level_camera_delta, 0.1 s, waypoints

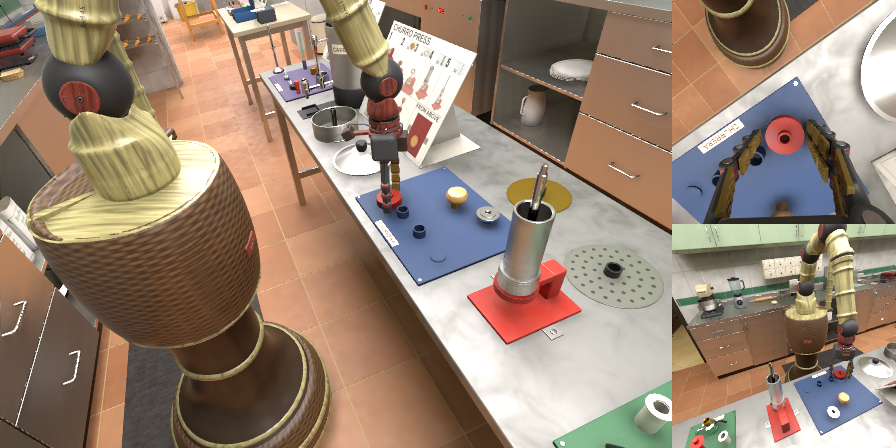R 47 561 739, 0 100 0, 19 0 98, 73. Base. Camera 584, -9 65 76, 99 14 0

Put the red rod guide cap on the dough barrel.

R500500500500500500474 B500500500
